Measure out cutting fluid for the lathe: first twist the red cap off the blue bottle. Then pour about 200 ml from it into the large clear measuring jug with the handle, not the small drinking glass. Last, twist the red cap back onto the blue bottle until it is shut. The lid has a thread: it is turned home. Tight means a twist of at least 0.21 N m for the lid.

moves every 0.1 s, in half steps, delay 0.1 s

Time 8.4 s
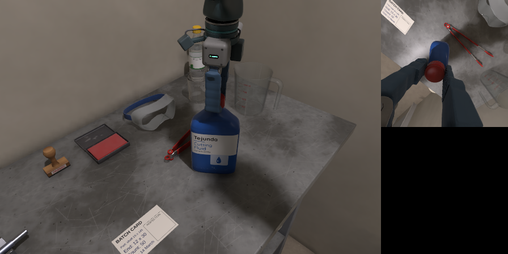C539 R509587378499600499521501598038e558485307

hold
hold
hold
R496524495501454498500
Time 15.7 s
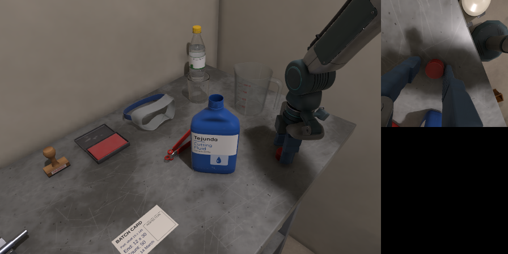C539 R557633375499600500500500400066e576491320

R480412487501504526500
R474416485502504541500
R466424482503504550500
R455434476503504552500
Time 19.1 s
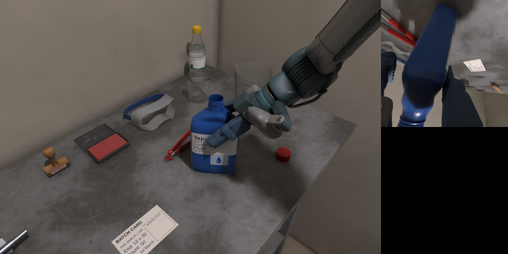C539 R505608366430571505493500400090e572484313

R500498497500500500460
R501496496500500500460
R501496496500500500490
R501498496500500500490
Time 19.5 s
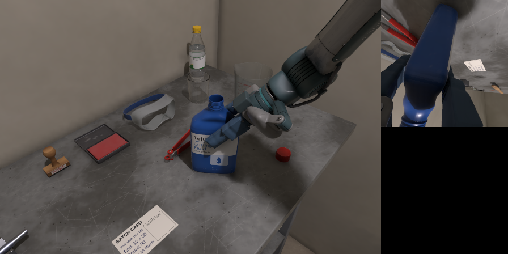C539 R505608366430571504493500400064e572484313

R501498496500500500490
hold
hold
hold
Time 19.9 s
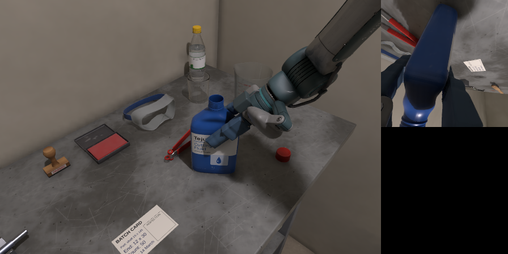C539 R505608366430571505493500400064e572484313

hold
R501482496
R500464497
R499436504502502501500
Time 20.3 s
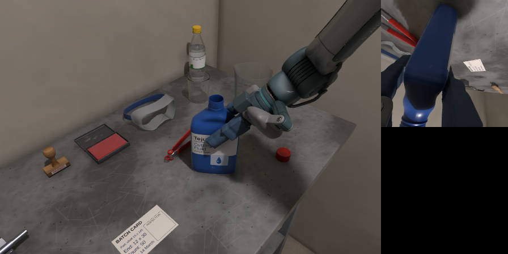C539 R505607366430571504493499400064e572482312

R502420511503504500500
R504412528503516500500
R501422546503528500500
R498442553503536500500
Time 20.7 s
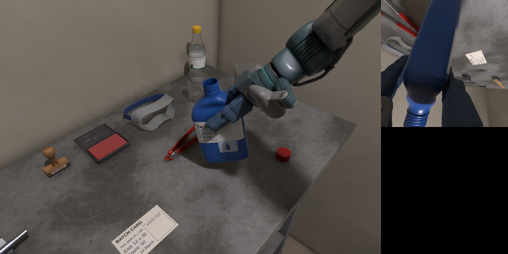C539 R505592370430571509486499401064e575474305

R496464555503538500500
R498476556500538500500
R500482557499538502500
R499484554495538504500
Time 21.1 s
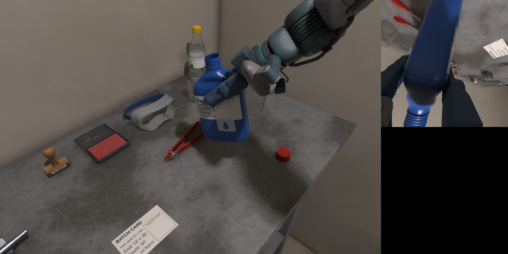C539 R505586382435571527460498408064e574473303

R499488552491536506500
R498486549487534508500
R500486547486534512500
R499484544485532514500
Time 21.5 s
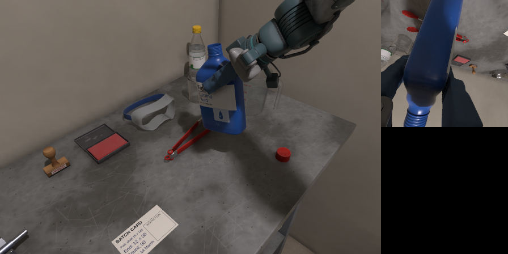C539 R504585393439571536439488421064e573475305

R499486542485532514500
R499484542485530516500
R500484540487530518500
R502486541487530518500
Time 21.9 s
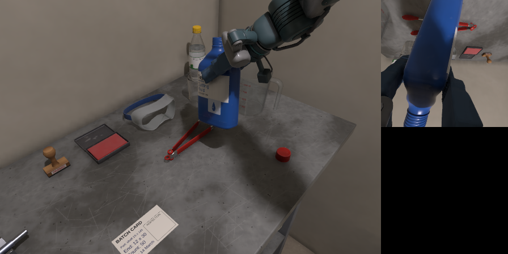C539 R503583403440568541426472439064e572478308

R503486542487530518500
R503488542488532519500
R503488542490532520500
R502486541492530521500
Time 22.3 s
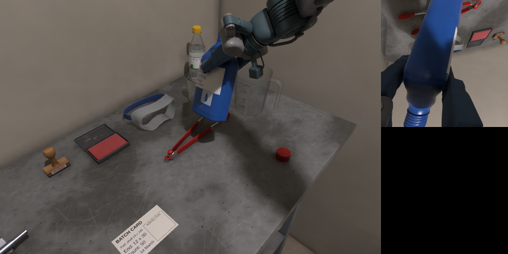C539 R504581412440564548420456459064e572482312

R504488541490530523500
R507490540492530524500
R507490540494530525500
R506492542492526527500
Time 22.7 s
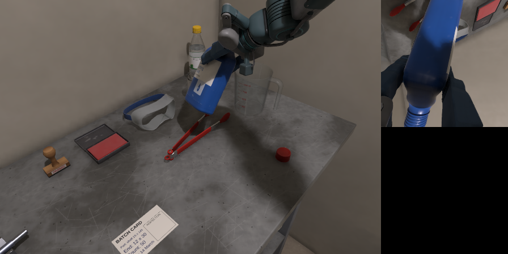C539 R504580422441557557422441479064e571486315

R506492542493522530500
R506494542495514534500
R508494539495508536500
R509496534495502536500
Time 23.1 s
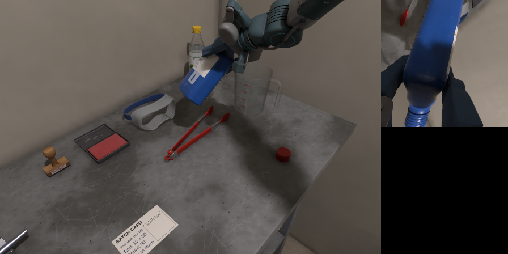C539 R505580431438547563435425492064e573493321

R508496529496500532500
R508500523499500524500
R504500518500500517500
hold
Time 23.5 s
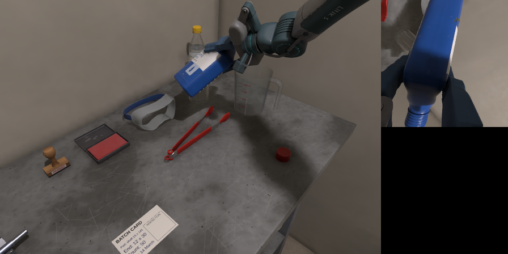C539 R507581438430535562451413494064e575500326

R501492498499500504500
hold
R501494496
hold
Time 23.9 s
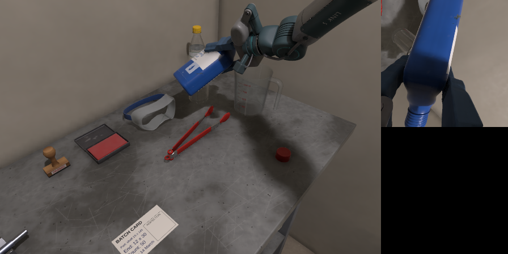C539 R507581439429534562453412494064e575501326

hold
hold
R502490497500504503500
R506488499502510504500
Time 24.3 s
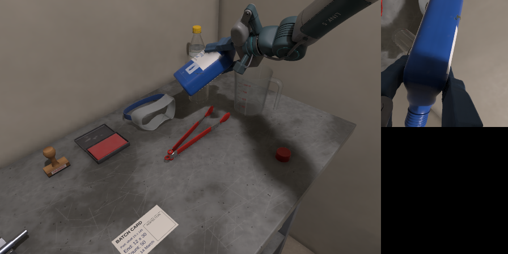C539 R507581439429534562453412494064e575501326

R510488500505516506500
R514488501505520506500
R516486502506522505500
R515486504506520505500
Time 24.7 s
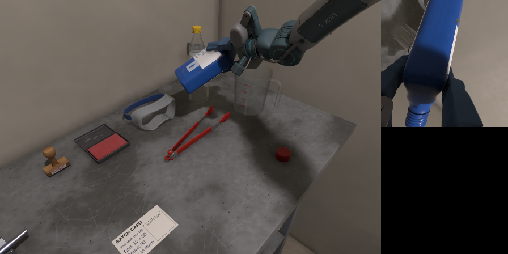C539 R509580441436529571454411496064e573499325

R510488500504514505500
R506490499502506504500
R502490497500502503500
hold
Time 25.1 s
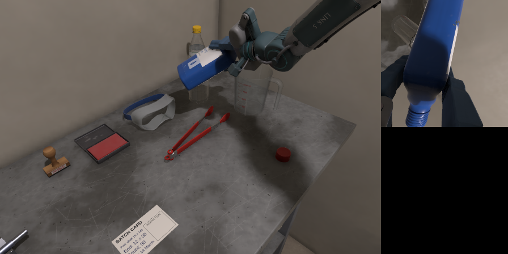C539 R511579441442526577455411497064e572498324

hold
hold
R501494496499500504500
R501494496500500507500
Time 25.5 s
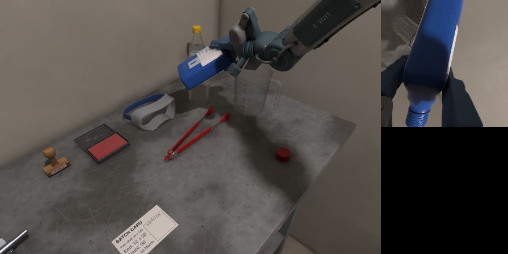C539 R511579441442527577455411498064e572498324

R504492495499500514500
R504490495497500520500
R505490496495500526500
R505490496497500528500
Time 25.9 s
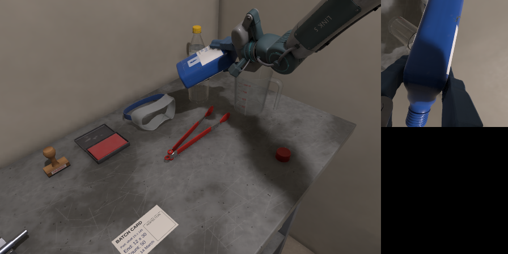C539 R511579441440522577465406499064e573500325

R505490496497500528500
R505492496496500525500
R504490498497500520500
R504492498498500516500
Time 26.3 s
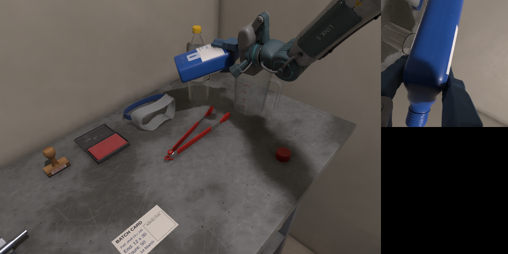C539 R512578441437513576481402502064e574503327

R504492498499500512500
R502494497498500509500
hold
hold
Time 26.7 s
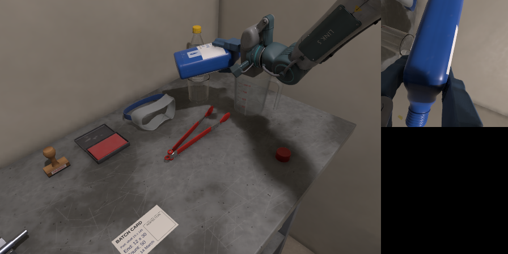C539 R513578442436510576487401503064e575504328

hold
hold
R501492496
R499492494
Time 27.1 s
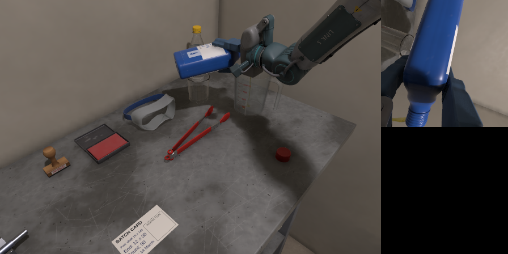C539 R513578442436510576487401503064e575504328

hold
hold
hold
hold
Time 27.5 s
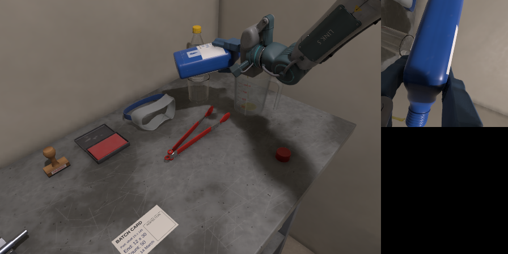C539 R513578441436510576487401503064e575504328

hold
R502492497500500510500
R505492496498500516500
R505492496498500513500
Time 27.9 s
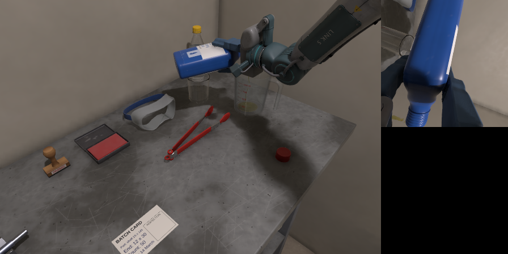C539 R513578442436508576491400503064e575505328

hold
hold
hold
R498494496
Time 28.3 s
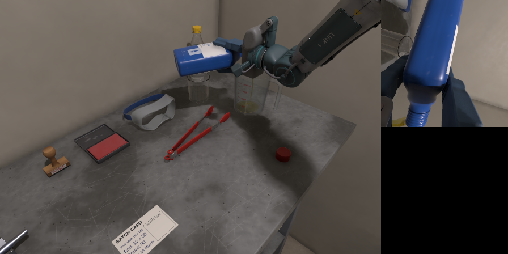C539 R513578442435507576494400504064e575505328

hold
hold
R500494497
hold
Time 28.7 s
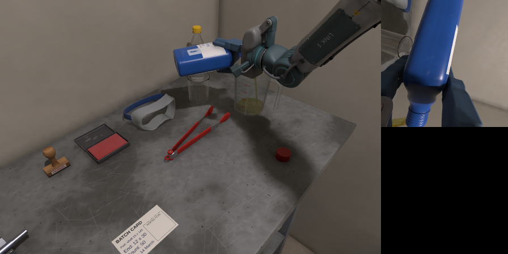C539 R513578442435507576494400504064e575505328

hold
hold
hold
hold
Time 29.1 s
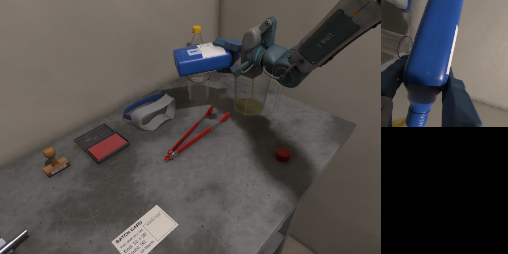C539 R513578442435507576494400504064e575505329

hold
hold
hold
hold
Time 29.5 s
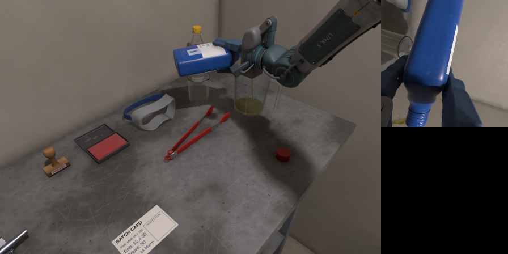C539 R513578442435507576494400504064e575505329

hold
hold
R501492496
hold
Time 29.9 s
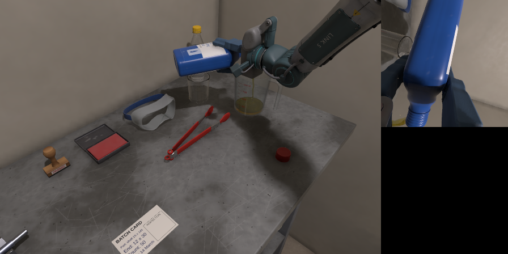C539 R513578442435507576494400504064e575505328

hold
hold
hold
hold
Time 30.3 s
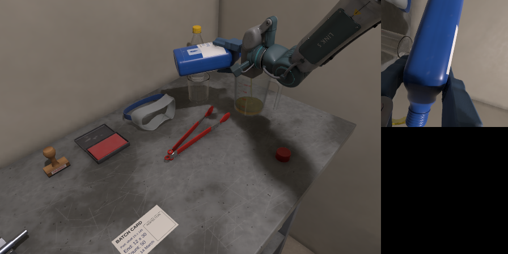C539 R513578442435507576494400504064e575505328

R501494496499502504500
R502494497501502506500
hold
hold
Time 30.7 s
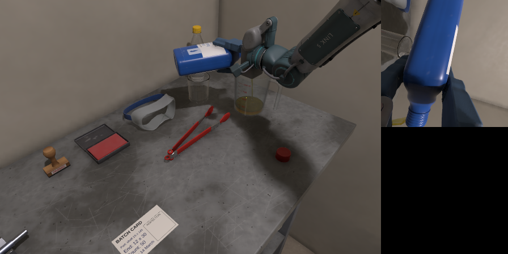C539 R513578442436506577495400504064e575505329

hold
hold
hold
hold
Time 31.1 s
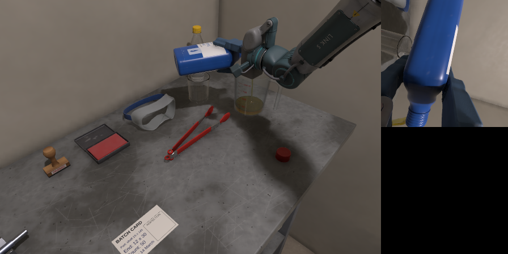C539 R513578442436506577495400503064e575505329

hold
hold
hold
hold
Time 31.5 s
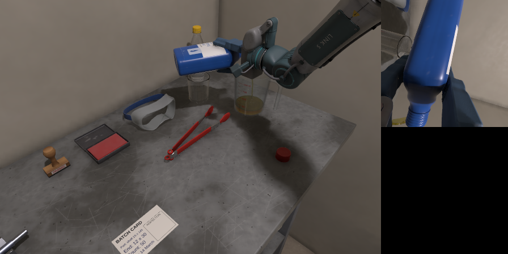C539 R513578442436506577495400503064e575505329

hold
hold
hold
hold
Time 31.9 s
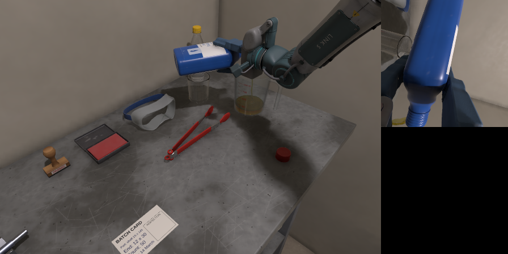C539 R513578442436506577495400503064e575505329

hold
hold
hold
hold
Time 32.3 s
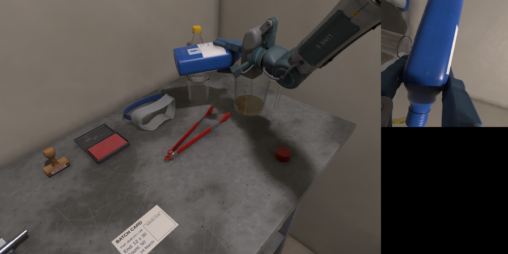C539 R513578442436506577495400504063e575505329

hold
hold
hold
hold
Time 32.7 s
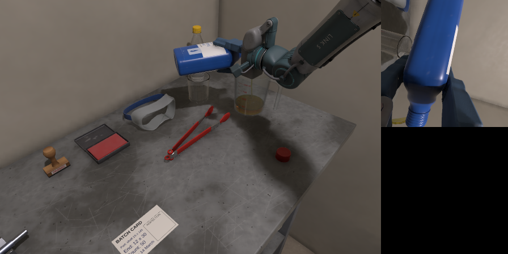C539 R513578442436506577495400504063e575505329

hold
hold
hold
hold
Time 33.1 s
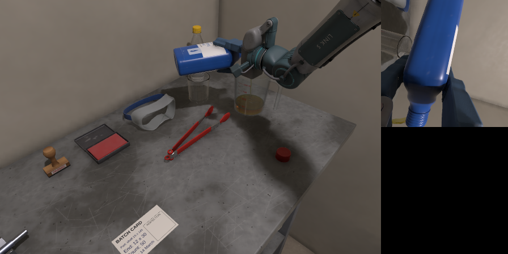C539 R513578442436506577495400504063e575505329

hold
hold
hold
hold
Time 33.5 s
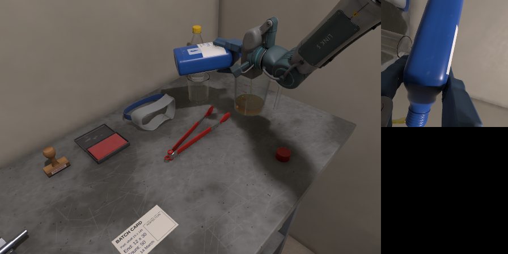C539 R513578442436506577495400504063e575505329

hold
hold
hold
hold
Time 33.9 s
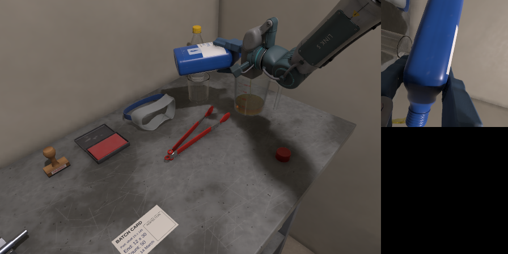C539 R513578442436506577495400504063e575505329

hold
hold
hold
hold
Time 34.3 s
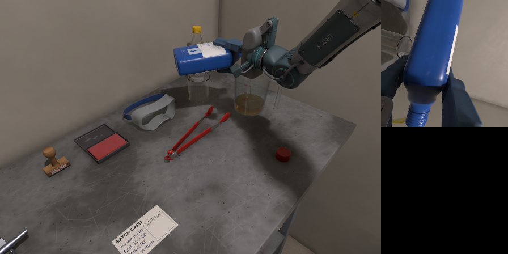C539 R513578442436506577495400504063e575505329

R499494494500500500500
R496494495502500491500
R494496495503498480500
R492496494506498469500
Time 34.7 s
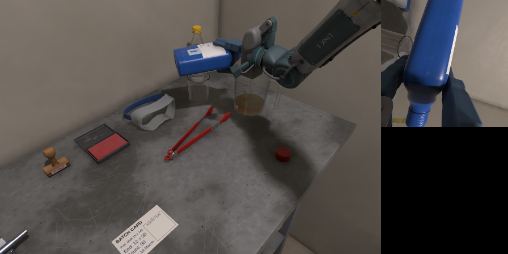C539 R513578442436508577490401503064e574504328

R492498494506500462500
R492498494507500460500
R490498493505500464500
R493498480504498475500
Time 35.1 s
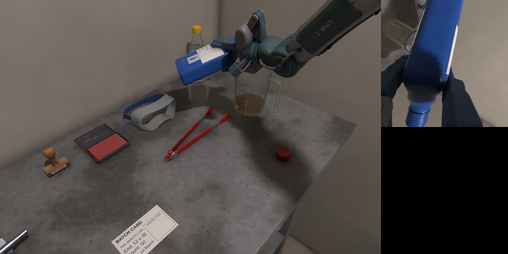C539 R511579441440523577463407498063e573499324

R492494467504496485500
R492494451504490485500
R486494445504482481500
R486498442506476479500
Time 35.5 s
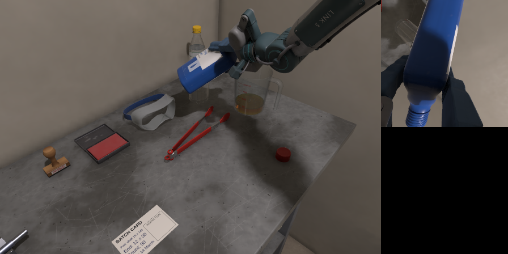C539 R510579435441530575449414494063e572493321

R486500445508472479500
R487502448508470479500
R487500448508468479500
R488502446510468480500
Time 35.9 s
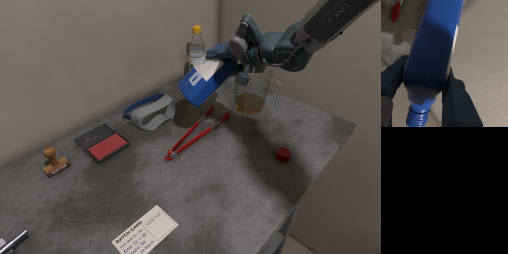C539 R507580424433536565438424478064e574489318

R491502446513468480500
R491502446513468480500
R491502446514468481500
R492504447515468484500
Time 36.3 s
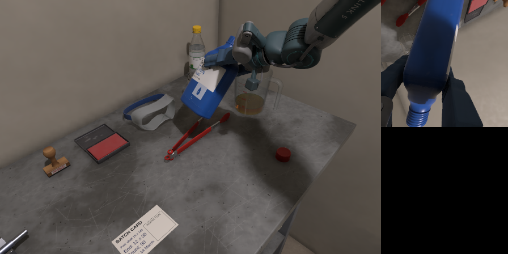C539 R505581414426542553434437458063e575486316

R494504445515470484500
R495504446516470482500
R494502445518468483500
R496506445519468484500
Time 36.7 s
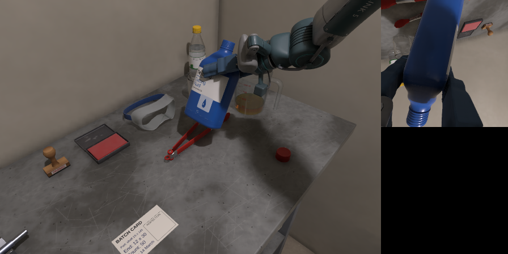C539 R503583404422546542438452438063e576484315

R498506446520468487500
R498504446521470488500
R498504446521470488500
R498504446521470488500
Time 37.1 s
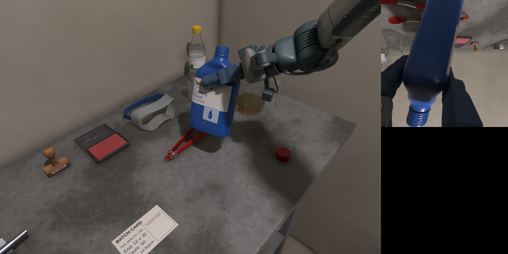C539 R503585394418548532450468420063e577482314

R500506447523468490500
R501504448523468492500
R502506447523468492500
R502506441522468494500
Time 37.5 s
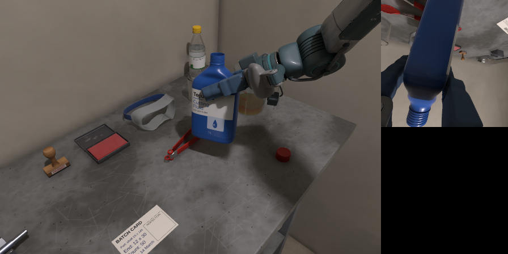C539 R503587384416549521467484407063e577481313

R500508433518468496500
R498518429512474497500
R497526430507480498500
R497532450503490500500
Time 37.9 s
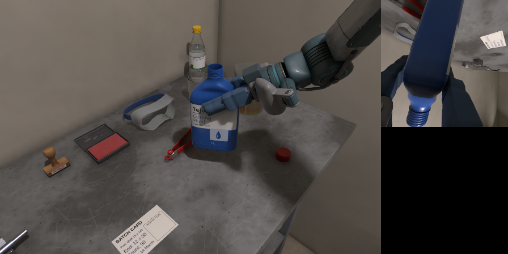C539 R502591371414550510486496401063e576481313

R499530474
R502518491
R501504496501500498500
hold
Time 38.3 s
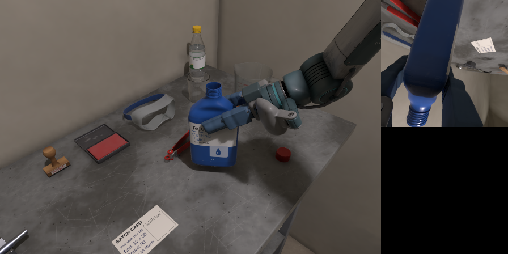C539 R502597366414550508489496401063e575483314

R501494496
R501496498501500498500
R501496498
hold
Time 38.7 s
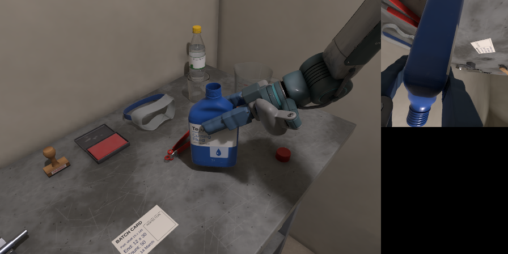C539 R502597366414551508489496401063e575483314

R501500496503500500500
R502512494504500501500
R500520493
R502520494503500500500
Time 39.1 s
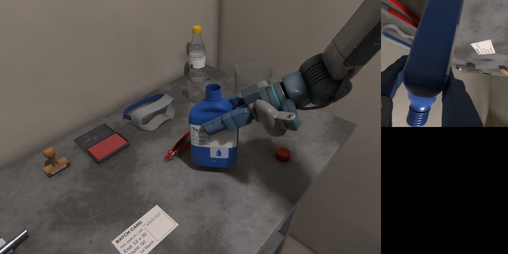C539 R502599366414550508489498401063e575485315

R501516496503500500500
R502512494
R502508494503500500500
hold
